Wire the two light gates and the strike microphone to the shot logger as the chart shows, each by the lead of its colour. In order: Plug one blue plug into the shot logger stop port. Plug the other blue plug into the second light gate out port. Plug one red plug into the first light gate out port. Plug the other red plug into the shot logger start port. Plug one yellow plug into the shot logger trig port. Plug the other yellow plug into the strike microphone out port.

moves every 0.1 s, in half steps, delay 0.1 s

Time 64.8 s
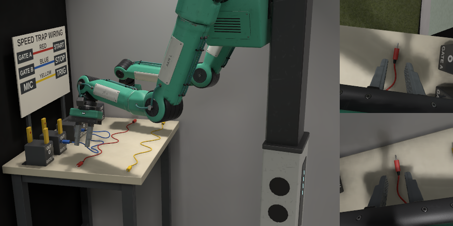C516 R452640745508593536596504471030e531587683 L415639629486593467404496529031e492590582

hold
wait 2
L504498498
hold
L501498498
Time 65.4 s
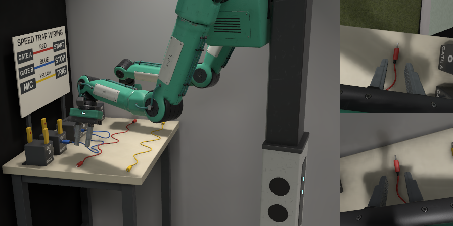C516 R452640745508593536596503471030e531588683 L416639629486593467404496528031e492590582

hold
hold
R504518505 L499518494
R507538512 L498538489
R507548514500502500500 L497546486498500499500
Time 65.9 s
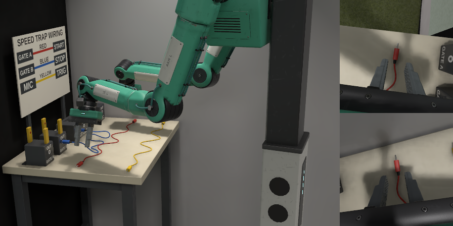C516 R452641746508593536596503471030e531588683 L415641628486593467404496529031e492590582

R506546516 L496544488
R505540515 L496538488
R504532512 L499532487e491498492
R505520508 L499522490
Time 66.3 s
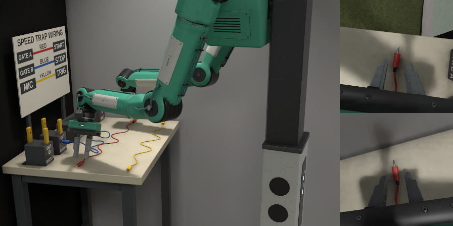C516 R453652749508593536595503470030e531587686 L414651626487593466404497528031e491590582

R504512505500500500492 L498512492502502501492
R503508502 L499506497
L502504497500500500500
R503500499
